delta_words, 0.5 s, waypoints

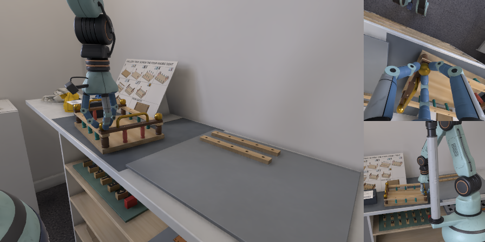R -222 192 573, 0 100 1, -58 -1 81, 21, tips 0 -18 146, 16 9 146, -16 10 147. Base. Camera 284, 1 30 96, 100 -3 0

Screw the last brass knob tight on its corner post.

R right 0 cw 64 tipleft 1 close 14t500508497i489495495m511491494 B501501500
